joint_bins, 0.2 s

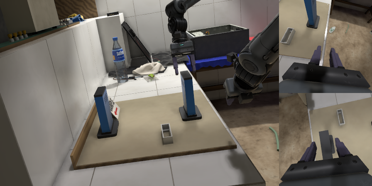R joints 55 63 -77 100 -58 8 -149, 431 -256 221, 0 51 -86, 100 0 0, 63. L joints 71 43 -125 113 -8 -3 -129, 317 27 179, -1 -73 -69, -100 1 0, 31. Torso joints 391. Base. Camera 578 836 529, 5 -94 -33, -99 0 -16

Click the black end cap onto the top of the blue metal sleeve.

134 135 132 134 120 133 131 189 128 129 128 129 128 128 128 189 128 128 128 128
